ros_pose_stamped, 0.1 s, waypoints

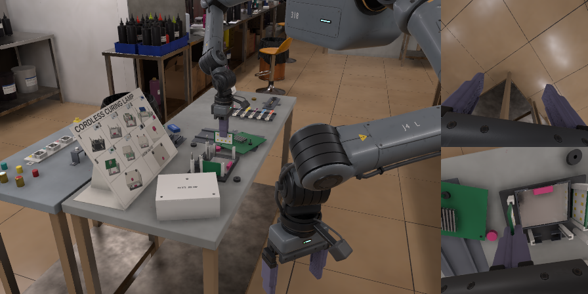R 187 -331 115, 0 0 -100, 68 73 0, 4. L 400 430 167, 0 0 -100, 100 0 0, 94. Base. Camera 739 842 693, -37 -82 -44, -91 42 0
right_pose: {position: {x: 0.1869, y: -0.3314, z: 0.1152}, orientation: {x: -0.366, y: -0.931, z: 0.000, w: 0.001}}
right_gripper: {position: 0.0036}
left_pose: {position: {x: 0.3997, y: 0.4298, z: 0.1666}, orientation: {x: 0.708, y: 0.706, z: 0.000, w: 0.000}}
left_gripper: {position: 0.0940}
base: {forward: 0.0000, left: 0.0000, turn_left: 0.000}

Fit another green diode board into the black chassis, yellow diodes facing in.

right_pose: {position: {x: 0.1861, y: -0.3310, z: 0.1112}, orientation: {x: -0.363, y: -0.932, z: 0.002, w: 0.001}}
right_gripper: {position: 0.0000}
left_pose: {position: {x: 0.3995, y: 0.4301, z: 0.1662}, orientation: {x: 0.707, y: 0.707, z: 0.001, w: 0.002}}
base: {forward: 0.0001, left: -0.0004, turn_left: 0.000}
